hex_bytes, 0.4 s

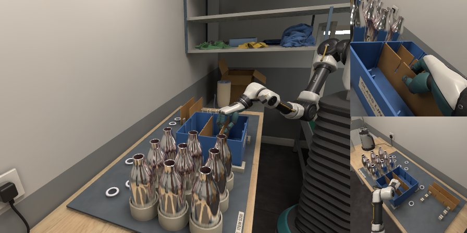R 195 401 837, -26 94 -21, -95 -28 -10, 0, tips 24 48 120, 21 58 127, 5 49 124, -11 41 118, -27 47 108. Base. Camera 1409, -2 36 93, 100 5 0

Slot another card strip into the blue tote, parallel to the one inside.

7F17E385F800800800FFF82E68095483396C8F980284D82D7F8812811800800800800800800
